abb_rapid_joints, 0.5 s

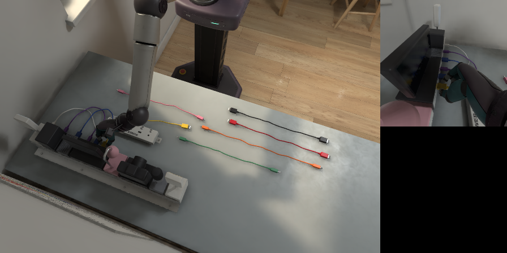R joints 9 75 14 59 99 -53 -18, 749 -151 834, 51 -10 -85, -19 -98 0, 3, tips 11 36 123, 16 61 126, 7 46 62, -10 43 56, -22 42 51. Torso joints 732. Base. Camera 969 316 1797, -39 -17 -90, -37 93 -1
MoveAbsJ [8.7,75.0,14.2,59.2,99.0,-52.7,-17.8], vmax, fine, tool0;
g_MoveTo 3.0;
Set_thumb [11.2,35.5,123.3];
Set_index [15.7,61.4,126.0];
Set_middle [6.8,45.6,62.2];
Set_ring [-9.8,43.4,55.8];
Set_little [-21.8,42.3,50.7];
Set_torso [732.1];
Set_base [0.0,0.0,0.0];

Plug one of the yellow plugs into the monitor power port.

MoveAbsJ [9.2,74.8,14.2,59.6,97.4,-49.9,-19.3], vmax, fine, tool0;
g_MoveTo 0.0;
Set_thumb [16.5,55.7,116.2];
Set_index [19.6,37.5,117.0];
Set_middle [6.8,45.7,62.1];
Set_ring [-10.0,43.5,54.9];
Set_little [-21.1,41.5,51.3];
Set_base [0.1,0.0,0.0];
